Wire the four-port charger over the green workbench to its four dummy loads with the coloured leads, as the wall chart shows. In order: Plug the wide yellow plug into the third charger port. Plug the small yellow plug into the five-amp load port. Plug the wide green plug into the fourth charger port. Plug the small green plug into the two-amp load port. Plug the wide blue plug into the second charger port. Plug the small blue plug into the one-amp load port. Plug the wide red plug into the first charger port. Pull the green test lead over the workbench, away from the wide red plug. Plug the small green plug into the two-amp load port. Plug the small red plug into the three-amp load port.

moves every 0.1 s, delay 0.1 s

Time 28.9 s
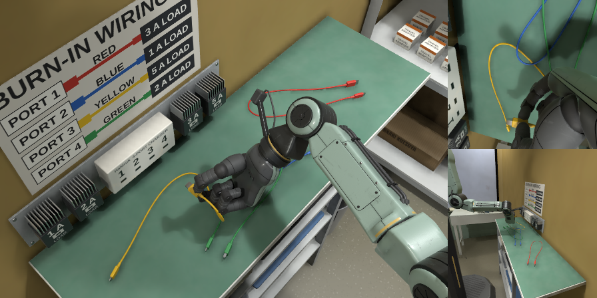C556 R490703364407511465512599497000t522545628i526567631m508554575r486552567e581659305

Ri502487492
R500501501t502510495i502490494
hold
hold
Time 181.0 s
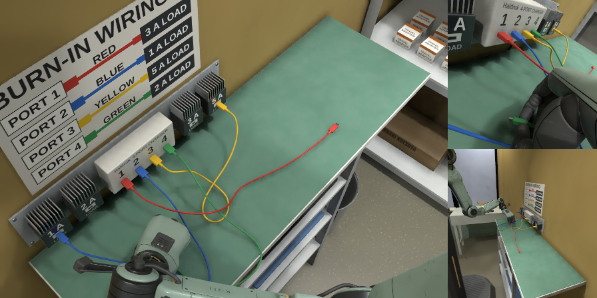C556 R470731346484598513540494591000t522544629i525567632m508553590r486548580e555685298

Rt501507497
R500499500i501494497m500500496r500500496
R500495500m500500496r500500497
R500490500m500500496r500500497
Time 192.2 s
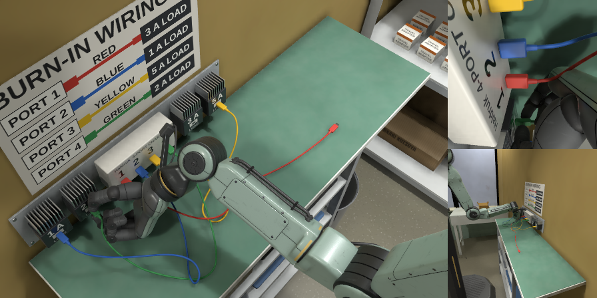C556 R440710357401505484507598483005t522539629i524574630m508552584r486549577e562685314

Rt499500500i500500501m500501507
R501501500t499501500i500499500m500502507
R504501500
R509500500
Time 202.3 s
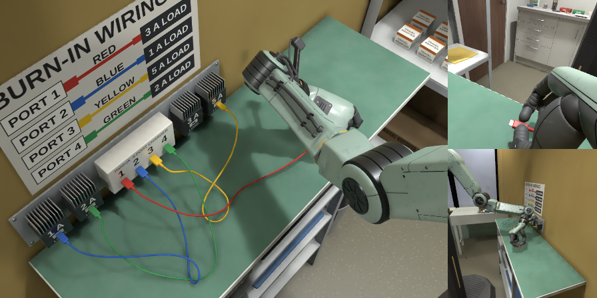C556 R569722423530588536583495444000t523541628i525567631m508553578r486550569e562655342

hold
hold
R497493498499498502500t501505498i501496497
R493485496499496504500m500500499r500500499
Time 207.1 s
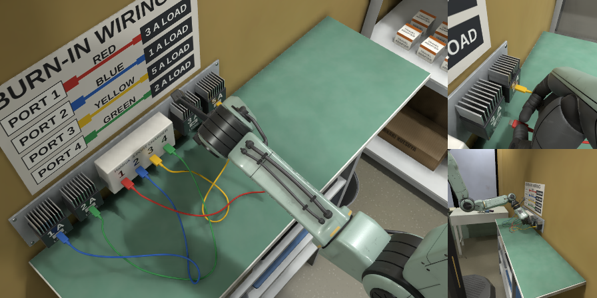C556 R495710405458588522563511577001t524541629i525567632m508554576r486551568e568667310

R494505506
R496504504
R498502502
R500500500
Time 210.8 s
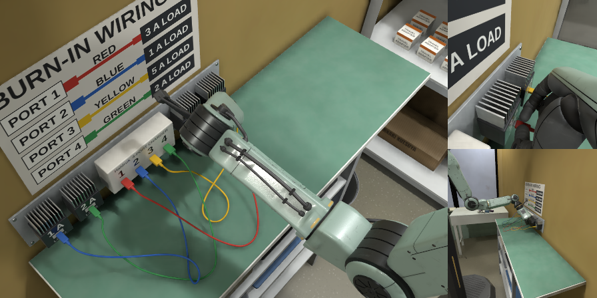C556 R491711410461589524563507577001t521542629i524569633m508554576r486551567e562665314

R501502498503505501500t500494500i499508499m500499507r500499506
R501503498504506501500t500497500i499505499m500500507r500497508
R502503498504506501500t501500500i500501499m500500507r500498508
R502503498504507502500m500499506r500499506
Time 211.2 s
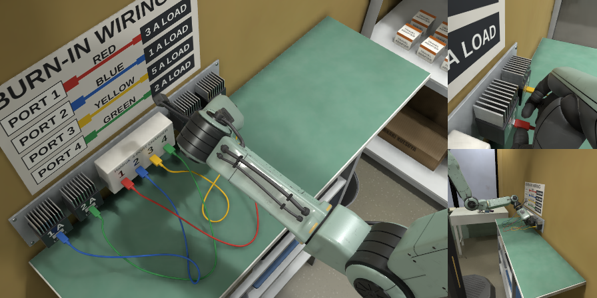C556 R491712409462588529567505574010t521536629i523577631m508553582r487549573e562665313

R501504498504507502500m500499505
R500502499503504501500t500501500i500499500r500500502
hold
hold
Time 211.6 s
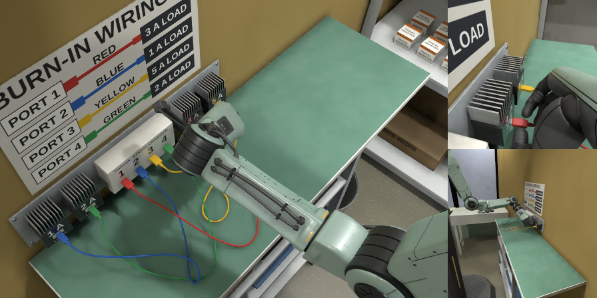C556 R491713409462585537574503568009t522536629i523576631m508552589r487548579e562665312

R501502500
R502503501
hold
hold
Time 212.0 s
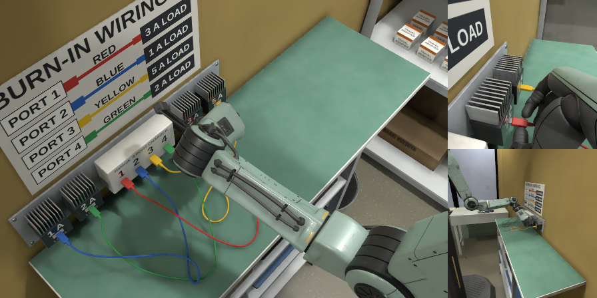C556 R492714409463585537574503568008t522537629i523576631m508552589r487548579e562665312

hold
Rt500502500i501496500
Rt500504500i501495500
Ri501495500
Ri500495500
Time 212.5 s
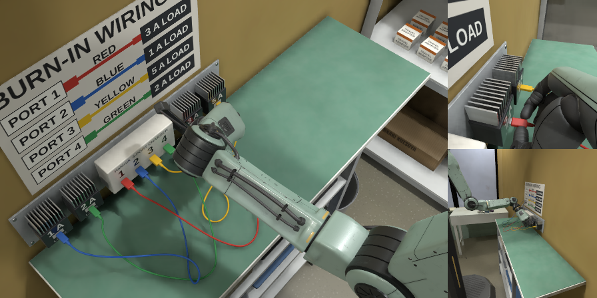C556 R492714409463585537574503568005t522539629i524573631m508552589r487548579e562665312

Rt500503500i500495500
Rt500499499i500499499
Rt501507496i502493495m500500499r500500498
Rt502515492i503486491m500500496r500500496
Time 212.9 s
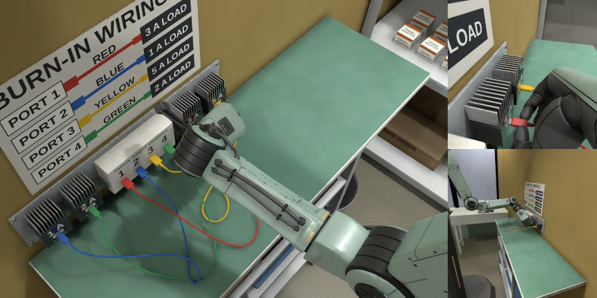C556 R492714409463585537574503568002t522540629i524569631m508552589r487548579e562665312

Rt503521489i504480488
Rm500500496r500500496
Rt503520489m500500496r500500497
Rm500500496r500500497
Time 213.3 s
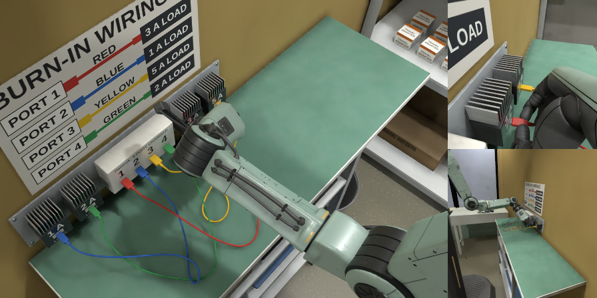C556 R492714409463585537574503568000t522542628i525566629m508553584r487548574e562665312

Ri504481489m500500496r500501497
Rm500500496r500501497
hold
R500500500500501500500t503520489m500501497r500501497
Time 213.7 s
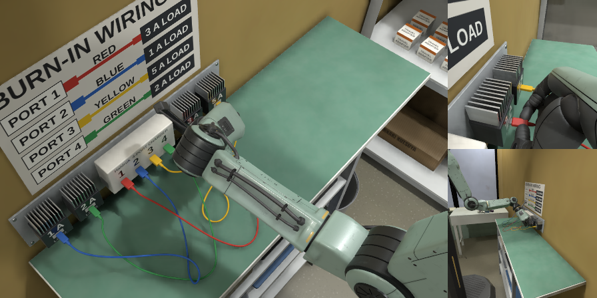C556 R492714409463585537574503568000t522542628i525566630m508553579r487549571e562665312

R498499500500506500500
R497497499500511500500
R496498500500509500500i504481488m500501499r500502499
R496498502
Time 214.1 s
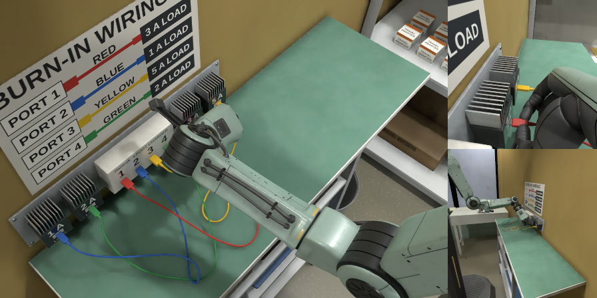C556 R492713409467585541580503560000t521542627i525567630m508554577r486550568e559664314

R496499503500501500500
R495499503
R494499504
R494499504
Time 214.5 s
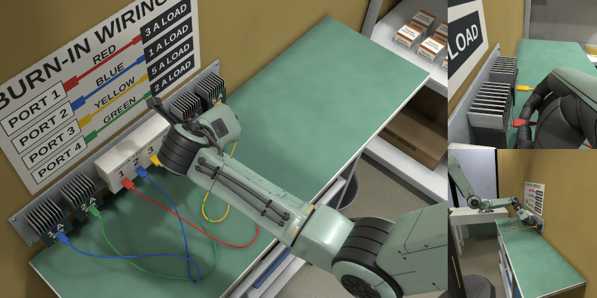C556 R491713409468585542582502558000t519543627i525567630m508554576r486552567e557663315

R494499504
R493499504
R493499505
R492499505
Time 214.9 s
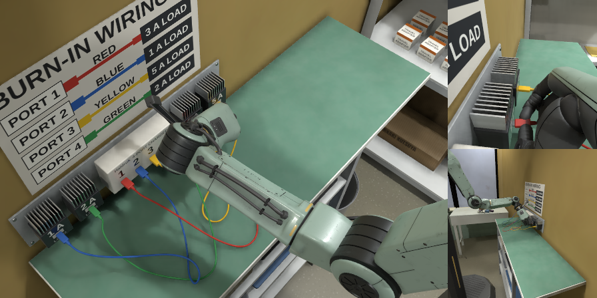C556 R491713410468585542582502558000t518544626i525567630m508554576r486552567e556663316

hold
hold
R496499502
R499499500
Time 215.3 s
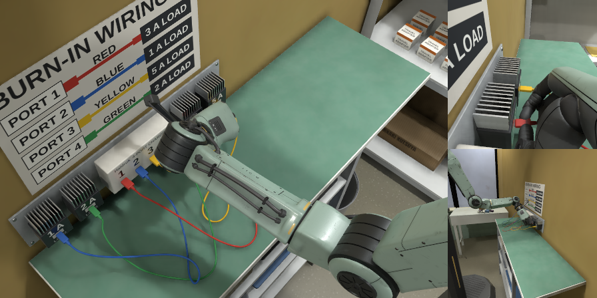C556 R490713410468585542582502558000t518544626i525567630m508554576r486552567e555663316

R500500499
R501500497
R502500497
hold
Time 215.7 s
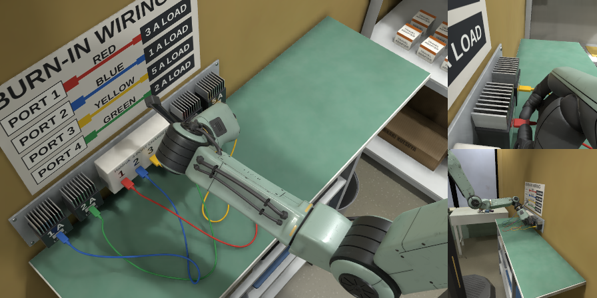C556 R491713410467585542581503558000t519544626i525567631m508554576r486552567e556663315

hold
Rt505518492m500499500
Rt504510496i502490493m500498504r500498504
Rt503498500i499504498m500499507r500499506
Rt502492502i498511500m500498510r500497509
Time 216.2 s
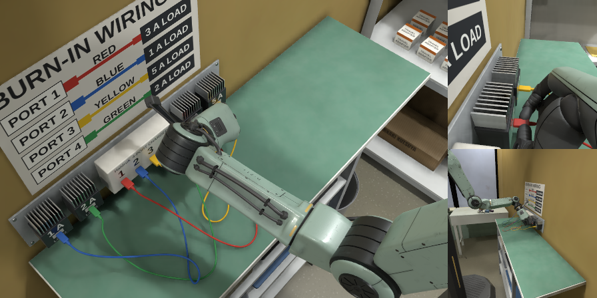C556 R491713410468585542581503558000t520543627i525567631m508553577r487551568e556663315

Rt502491502i498511500m499499509r500499507
Rt501492502i499508501m499500506r500499506
Rt501498500i500502500
Rr500499502
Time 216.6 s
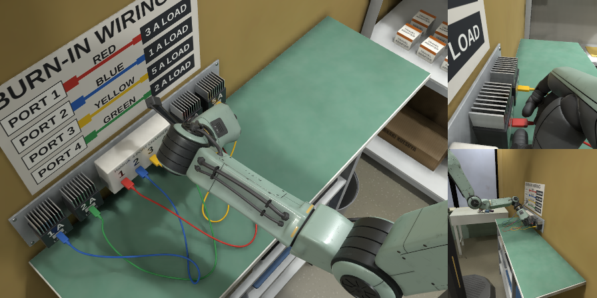C556 R491713409468585542581502558012t522534629i523579630m508552588r487549578e557663315

R500498499t500501500m500501501
R502495497
R506491495
R510487491
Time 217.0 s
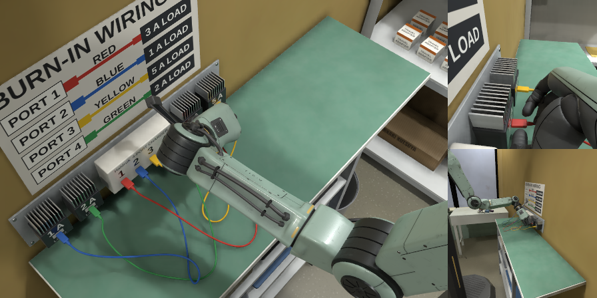C556 R491712409468585542581502558012t523534629i523579630m508553589r487548580e557664315

R512486489
R512487488
R510490490
R505495495
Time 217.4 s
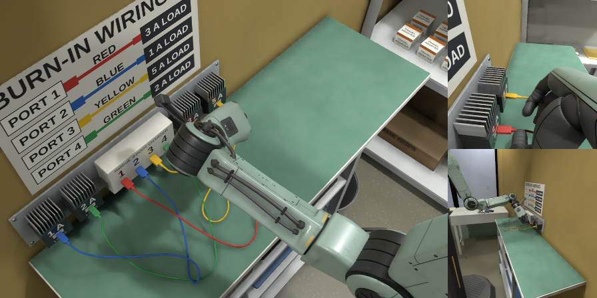C556 R496706404467585542581503558013t523534629i523579630m508553590r487548580e562666311

hold
hold
hold
R498502503500498500500t500502500i500497500
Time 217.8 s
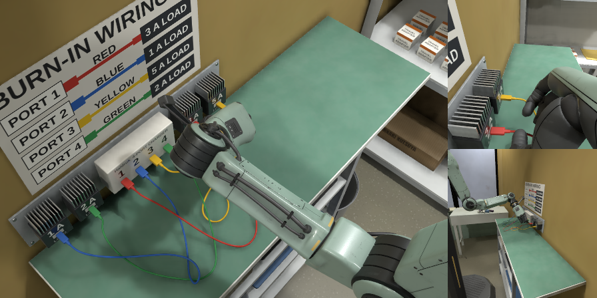C556 R498705403468585542581503558013t523534629i523579630m508553590r487548580e564666310

R495504505500496500500t500502499i500498499r500500499
R493505507500495500500t500507497i501493497m500500497r500501497
R493507508500494500500t500501500i500499500m500499500r500501500
R493508508500494500500t500502499i500497499m500500499r500500499
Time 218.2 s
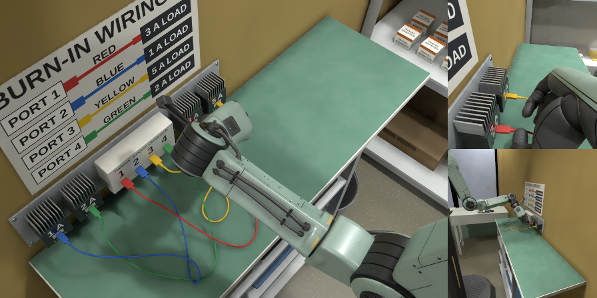C556 R496707405466585540578502562008t523537628i524576629m508553589r487548579e563666311

R494509507501494500500t500497501i500502502m500500502r500499502
R494509506501496500500t500499500i500499500m500500501r500499501
R494509505500498500500t500499501i500501501r500500501
R495507505
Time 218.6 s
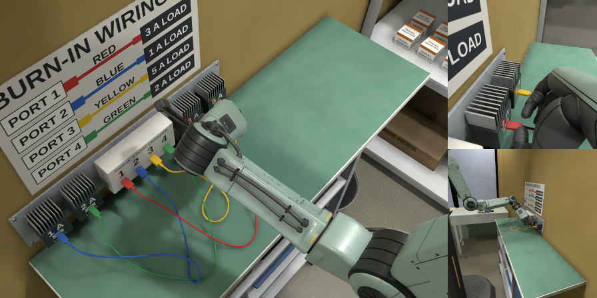C556 R492711408463585537573502568007t523537628i524575630m508552589r487548580e563666312

R497505503
R499502501
hold
hold
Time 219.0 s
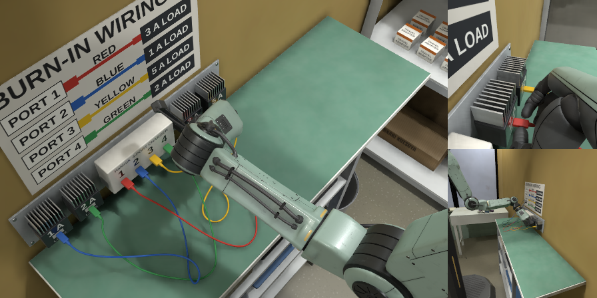C556 R491713410462585537573502569008t523537629i524575630m508552589r487548580e561665313

hold
Rt500503500i500498500
Rt500505500i500495500
hold
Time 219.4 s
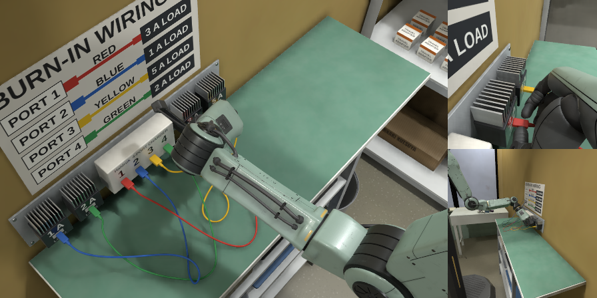C556 R491713410462585537573502569005t523539629i524574630m508552589r487548580e561665313

Rt499500500i501495500
Rt500497500i501495500
Ri500498500
Rt501506497i501495497m500500499r500500499
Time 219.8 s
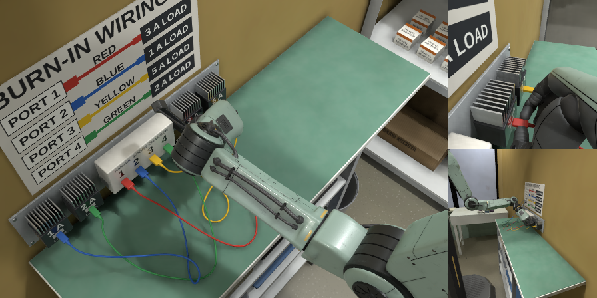C556 R491713410462585537573502569003t522539629i525568631m508552589r487548580e561665313

Rt501516493i502488493m500500497r500500497
Rt503523489i504482489m500500496r500500496
Ri504482489m500500496
Rt503521489i504482489m500500496r500500497
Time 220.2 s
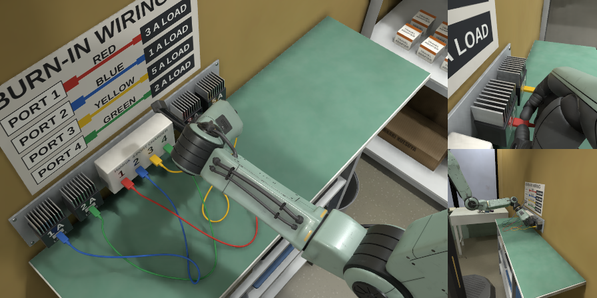C556 R491713410462585537572502569000t522542628i525567629m508552586r487548576e561665313

R501500500m500500496r500500497
Rt503521489i504481489m500500496r500500497
Rm500500496r500501497
Rm500500496r500501497
